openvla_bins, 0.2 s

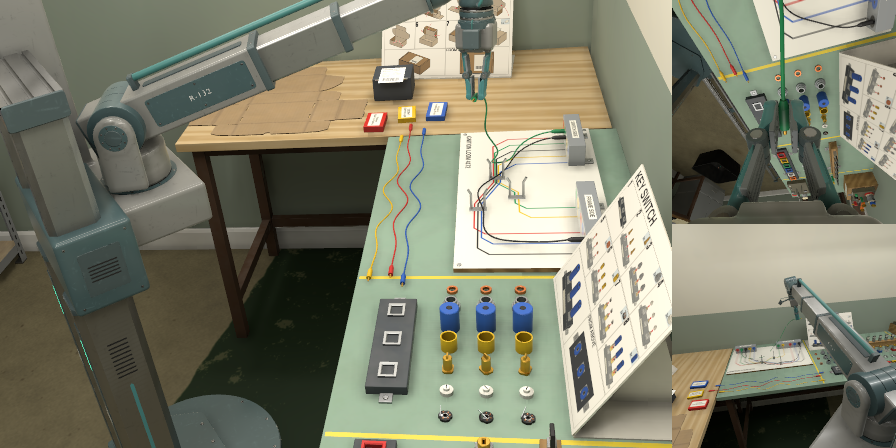R 275 -261 1557, 7 92 40, 92 9 -37, 10. Base. Camera 1005, -12 -84 -53

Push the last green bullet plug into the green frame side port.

159 132 127 128 104 113 0 128 128 128
